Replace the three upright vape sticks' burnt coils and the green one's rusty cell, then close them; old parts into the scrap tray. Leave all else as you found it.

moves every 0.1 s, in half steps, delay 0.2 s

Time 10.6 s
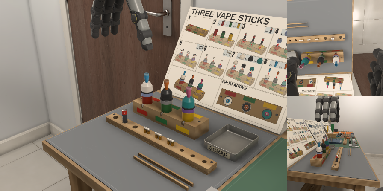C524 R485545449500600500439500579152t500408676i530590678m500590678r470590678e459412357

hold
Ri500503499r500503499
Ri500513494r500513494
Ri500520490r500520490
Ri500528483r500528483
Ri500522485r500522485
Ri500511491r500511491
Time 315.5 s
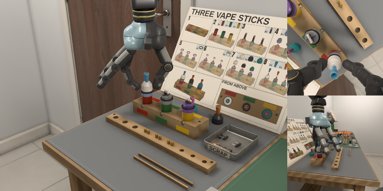C524 R499583462500600500400500494029t500472676i530624657m500525678r470624657e501443370

R500500500500556500500t500509497i500493506m500488496r500493506
R500500500500576500500i500492506m500490497r500492506
R500498500500586500500t500509498i500492506m500489497r500492506
R500498500500592500500i500492506r500492506
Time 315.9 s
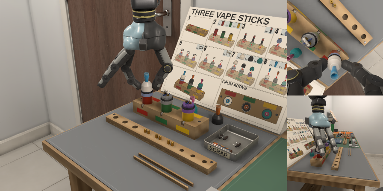C524 R499583462500600500403500524026t500473675i530618662m500523677r470618662e497441372

R500498500500596500500i500492505r500492505
R500500500500596500500i500492505r500492505
R500500500500596500500i500492505m500488496r500492505
R500500500500598500500i500492505r500492505e463486518
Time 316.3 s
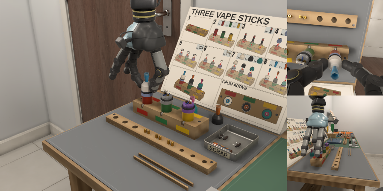C524 R499583462500600500442500582026t500474676i530608669m500523678r470608669e487436377

R500500500500598500500
R501500498500596500500
R500500500500596500500
R500500500500598500500
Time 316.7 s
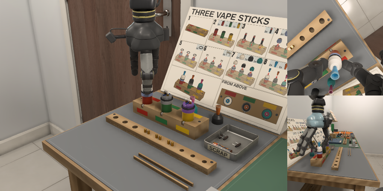C524 R499583462500600500513500599026t500474676i530600674m500523678r470600674e479434382

R501500498500598500500
R501498498500596500500
R501500498500596500500
R500500500500598500500
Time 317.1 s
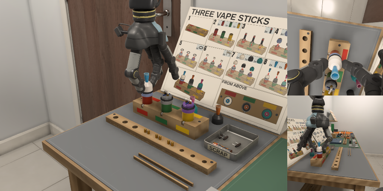C524 R499583462500600500577500564026t500474676i530600675m500523678r470600675e469432386

R500498500500596500500
R500500500500578500500
R500500500500554500500
R500498500501526498500
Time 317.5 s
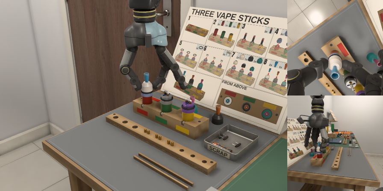C524 R499583462500600500600500496026t500474676i530600675m500523678r470600675e461432391

hold
R500498500500500500500
R500500500i500499500m500489496r500499500
R500500500500498500500t500504499m500493498
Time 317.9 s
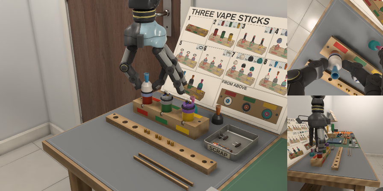C524 R499583462500600500598500479026t500474676i530600675m500523678r470600675e459432392

R499498497500494500500t500501500i500501500m500498500r500501500
R501500498500486500500t500499500i500501500m500501500r500501500
R500500500500468500500
R498500499500446500500t500499500
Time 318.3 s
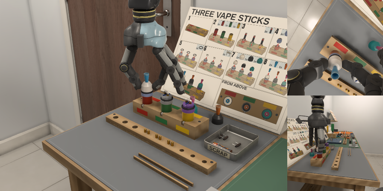C524 R499583462500600500598500482028t500473676i530600675m500524678r470600675e460432391

R499500497500422500500t500499500m500501500e538500478
R499500497500406500500t500496500m500503500
R501500498500402500500t500494500i500510494m500506500r500510494
R498500499500400500500i500517489m500506500r500514491
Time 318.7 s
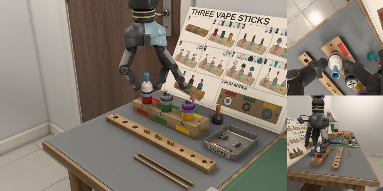C524 R499583462500600500596499529031t500472676i530600675m500526678r470600675e467432387

R500500500500400500500i500518488m500503500r500514491
R501500498500400500500i500515489r500513491
R501498498500402500500r500512491
R500500500498402499500i500506495r500509492
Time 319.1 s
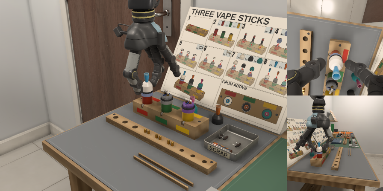C524 R499583462501600501549499587042t500467676i530617664m500532678r470614666e476433383

R500500500498402499500i500504496
R500500500499404502500r500504496
R501498498499406502500r500503497
R500500500500406500500r500503497
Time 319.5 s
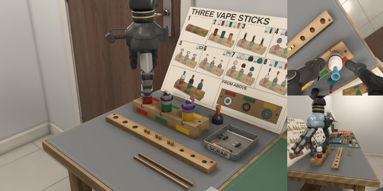C524 R498583462501600500475500597042t500466676i530623658m500532678r470620661e485435378

R499502502500404500500r500503497e547520478
R500500500500406500500r500503497
R503500499500410500500t500503500m500497500r500506495
R497500501500422500500t500506500m500495500
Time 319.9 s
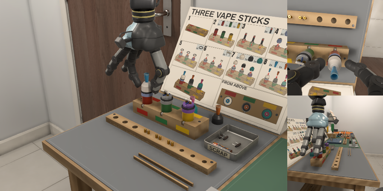C524 R498583462500600500417500555042t500466676i530624657m500532678r470619662e495440373

R498500499500438500500m500495500
R501500498500460500500t500506500m500495500
R500500500502480501500t500501500m500495500
R499500502502500501500t500502499m500499499
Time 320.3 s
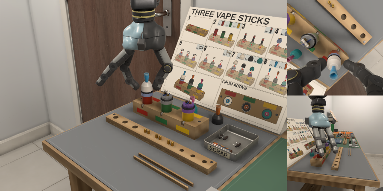C524 R499583462500600500400500504033t500471676i530624657m500527678r470624658e500443371

R499500502500522500500t500506498i500498502m500493498r500499501
R500500500500550500500t500512496i500494505m500485494r500496504
R500500500500572500500t500517494i500493506m500477491r500492507e473484513
R498498499500586500500i500492506r500491507
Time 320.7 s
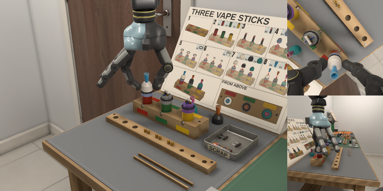C524 R499583462500600500401500511028t500472676i530624658m500523677r470624658e499442371

R500498500500592500500t500517494i500492506m500478492r500492506
R500498500500594500500i500492506r500492506
R500498500499594502500i500492505r500492505
R500498500499596502500i500492505r500492505
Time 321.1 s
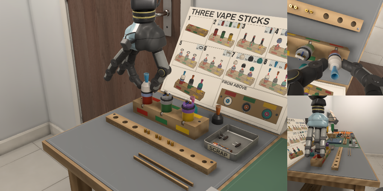C524 R499583462500600500428500570025t500474675i530614665m500522677r470613666e490437376

R500498500500596500500i500492505r500496503
R498498499500598500500i500492505m500477491r500495503
R501498498500598500500i500492504r500496502
R501498498498596499500i500494503r500501499
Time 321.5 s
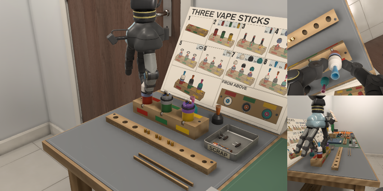C524 R499583462500600500494500600025t500474675i530604672m500523677r470607671e481434380

R500498500498588499500i500495502
R500498500500576500500e473496513
R501498498500560500500
R501498498500550500500t500515495i500498501
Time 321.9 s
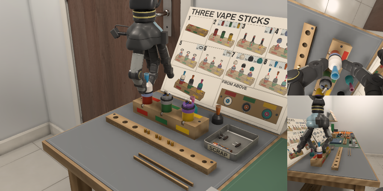C524 R499583462500600500560500580025t500475675i530597675m500523677r470602674e473433385

R500498500500546500500
R500498500500544500500
R500498500500546500500
R500498500500546500500
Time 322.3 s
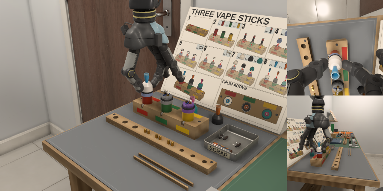C524 R499583462500600500586500552025t500474675i530595676m500523677r470603674e469432387

R501500498500546500500
R501500496500546500500
R500500494498546499500
R501500496500548500500
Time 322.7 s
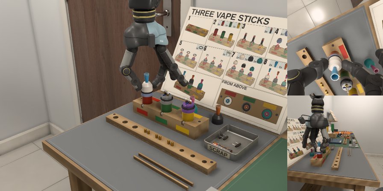C524 R499583463500600501598500520025t500475675i530594676m500523677r470603673e465432389

R500500500500548500500
R500500496500540500500
R501500498500522500500
hold
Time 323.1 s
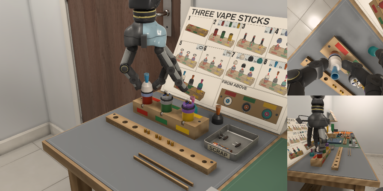C524 R499583462500600500599500485025t500475675i530594676m500523677r470603673e460432391

hold
Rt500514495m500479492r500506496
R500500500t500506498m500490497r500502499
Rt500499500m500499500r500501500
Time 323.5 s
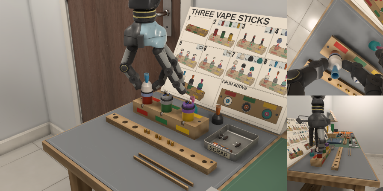C524 R499583462500600500598500480025t500475675i530594676m500523677r470603673e460432391

Rm500501500
Rr500499500
R500500500500502500500t500499500m500501500r500499501
Rt500498500i500504498m500501500r500501500
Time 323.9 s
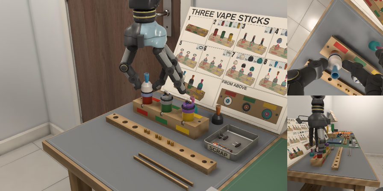C524 R499583462500600500598500480029t500473676i530594676m500525678r470603673e460432391

R500496500t500494500i500509496m500506500r500505497
R500484500t500491500i500518490m500509500r500511492
R500468500t500493500i500519489m500507500r500512492
R501444498t500496500i500516489r500518486
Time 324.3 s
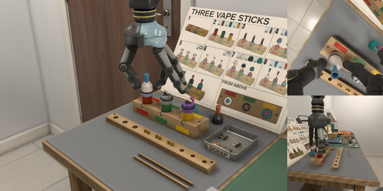C524 R499581462500600500598500479039t500468676i530604672m500530678r470605672e460431391

R503428499500494500500t500499500i500512490
R515434499500464500500i500505495r500510492
R530458501498434499500i500508493r500508493
R540490501497418501500i500505495r500505496
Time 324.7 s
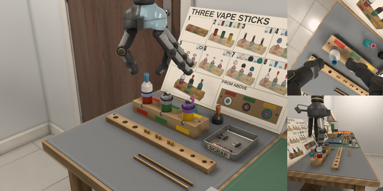C524 R500568462500600501600500490046t500464676i530617663m500533678r470619662e458425384

R539512500497414501500i500505496r500504496
R539522498500414500500i500505496
R539524500500414500500
R539524498500412500500i500504496
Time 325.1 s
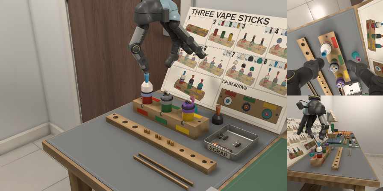C524 R509569462500600500585500552046t500464676i530621661m500533678r470624658e469428381

R540526501500410500500
R541526499500410500500t500501500m500499500e567530483
R541526499500410500500t500505499i500502499m500493499r500497503
R543524499502410501500t500501500i500504497m500499500r500500501
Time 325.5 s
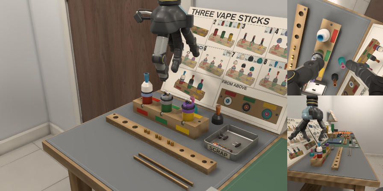C524 R517574462500600499533500594046t500464676i530621660m500533678r470625657e482434379

R540524501502410501500
R540526501500410500500r500501499
R539530500501412498500i500501499
R534532500501424498500
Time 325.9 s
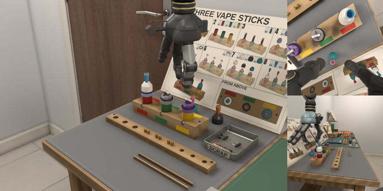C524 R526580462500600500465500594043t500466676i530623658m500532678r470624658e496442375

R522534498500450500500
R511532500500476500500r500503497
R504518501
R500504500
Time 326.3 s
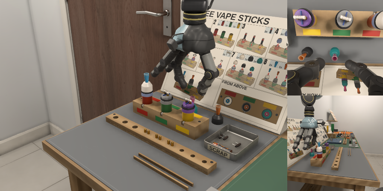C524 R532587462500600500430500572043t500466676i530623658m500532678r470623659e504449374

hold
R501500498500500500500
hold
hold
R498516499t500502500m500498500r500502498
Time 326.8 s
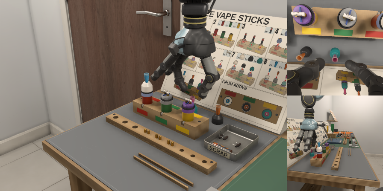C524 R532588462500600500430500571043t500466676i530623658m500532678r470622659e504449374

R496534499i500501499m500497500
R496548499t500501500i500502498m500499500
R498552499t500501500m500498500
R500542500m500500501r500504496
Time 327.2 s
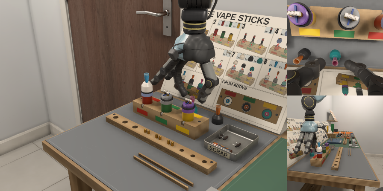C524 R531594462500600500430500572040t500467676i530623659m500530678r470622660e505452376

R500530500
R500514500
Rr500503497
hold
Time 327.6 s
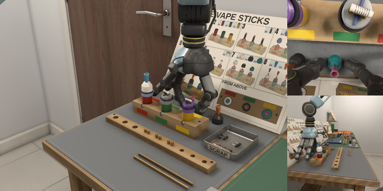C524 R531601462500600500430500572039t500468676i530623659m500530679r470622660e507456379

hold
Rt500503500i500502498m500495499
R500502500t500505500m500494499
Rm500494499
Rt500505500m500495500
Rt500504500
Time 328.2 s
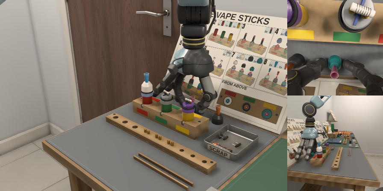C524 R531601462500600500430500572031t500471676i530622660m500525678r470621661e507456379

R501496498t500501500
R499486497t500504499i500501499m500493498r500502498
R499472497t500507497i500496503m500488495r500497502
R498450489502504501500t500508497i500492506m500487495r500494505
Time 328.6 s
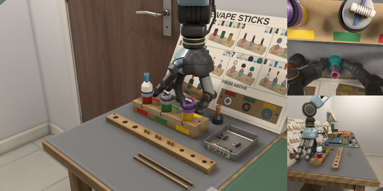C524 R531600462500600500430500572028t500473676i530622660m500524678r470620661e506455378

R494434476500508500500t500509497i500492506m500487495r500493505
R489430455500516500500i500495503m500487496r500495503
R484434440500522500500i500499501r500496503
R484438430499524502500i500501499r500493504
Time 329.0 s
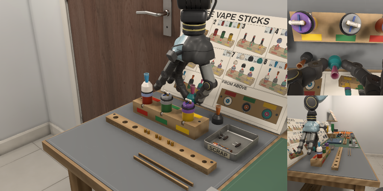C524 R530588457500600501435500576026t500474675i530608670m500523677r470611668e502445372

R482442429499526502500
R482450429499526502500i500502499r500496502
R483462433497524501500r500495502
R489492455497516501500r500494503
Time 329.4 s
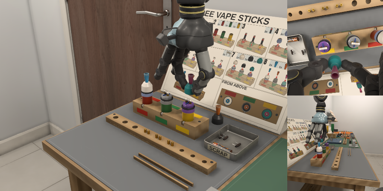C524 R526575441501600501451499587026t500474675i530605672m500523678r470604672e493431360

R496522481
R500524496r500494503
hold
R498498499
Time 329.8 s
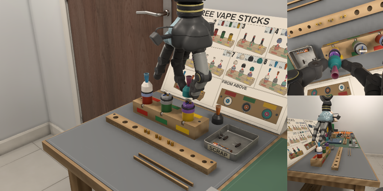C524 R525577435500600500457500590026t500474675i530608670m500523678r470598675e491428358

hold
R502504501
R500514500
R500526500
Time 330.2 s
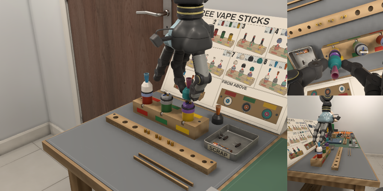C524 R525577435500600500457500590026t500474675i530608670m500523678r470595676e492429358

R500526500
R500518500500502500500
R500508500500508500500
R500502500500520500500e499500502
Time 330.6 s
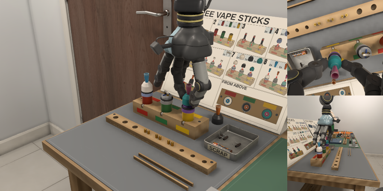C524 R525582435500600500457500590026t500473675i530608670m500523677r470595676e493431360

R500502500500542500500
R500502500500564500500
R500502500500582500500
R501502498500594500500
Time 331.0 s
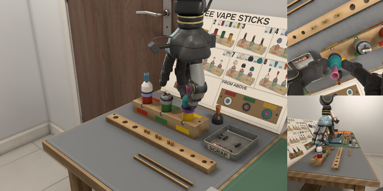C524 R525582435500600500486500599026t500474675i530608670m500523677r470595676e491430362

R501502498500600500500
R500502500500602500500
R501502498500602500500
R501502498500604500500
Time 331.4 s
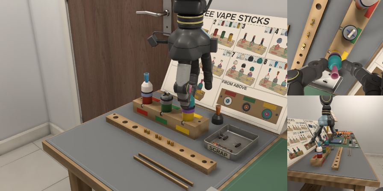C524 R525582436500600500556500583026t500474675i530608670m500523677r470595676e483428369

R501502498500604500500
R499502497500604500500
R499502497500602500500
R499502497500602500500
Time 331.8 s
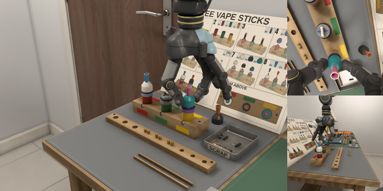C524 R525582436500600500598500519026t500474675i530608670m500523677r470595676e475428376

R499502497500604500500
R499502497500604500500
R499502497500604500500e470506529
R499502497500602500500
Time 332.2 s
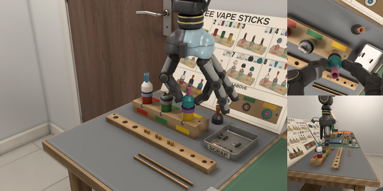C524 R525582435500600501583500444026t500474675i530608670m500523677r470595676e467428382

R499502497500596500500
R499502497500578500500
R499502497500556500500
R499502497500528500500
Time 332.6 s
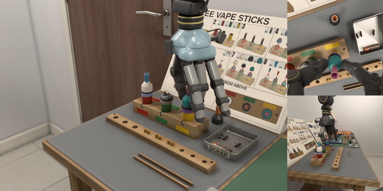C524 R525582435500600500528500404026t500474675i530608670m500523677r470595676e461429388

R498502499500508500500
hold
hold
R498502499500496500500t500506499m500492498
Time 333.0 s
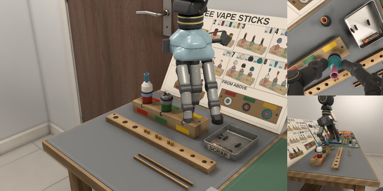C524 R525582435500600500515500401026t500473675i530608670m500522677r470595676e459430389

R499502497500488500500t500501500m500498500
R498502499500470500500t500499500m500501500
R498502499499450502500
R498502499499426502500t500499500m500501500
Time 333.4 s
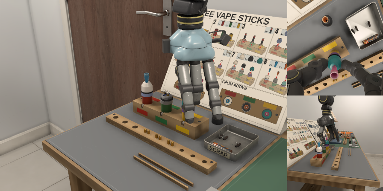C524 R525582435501600500526500403028t500472676i530608670m500523678r470595676e460429388

R500500500500406500500m500501500
R500498500500398500500t500496500m500503500
R500498500500398500500t500494500i500507495m500507500r500512494
R502500501500400500500t500495500i500509494m500507500r500517491
